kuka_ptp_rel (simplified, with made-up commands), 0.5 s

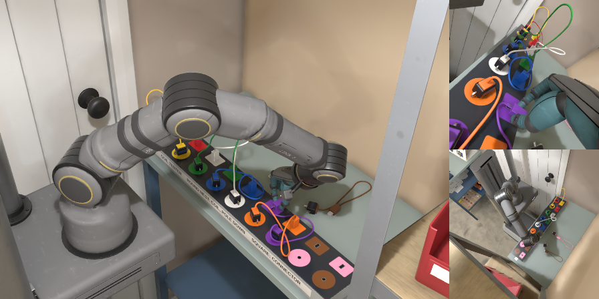R joints 54 42 26 94 17 67 -118, 415 -139 915, -9 1 -100, 19 98 0, 5, tips 12 27 104, 13 51 106, 6 37 56. Torso joints 583. Base. Camera -251 -778 1838, 48 59 -65, 78 -62 1

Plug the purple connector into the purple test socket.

PTP_REL {A1 10.24, A2 -4.58, A3 6.02, A4 11.90, A5 7.42, A6 -11.99, A7 -17.04}
GRIP(0.0)
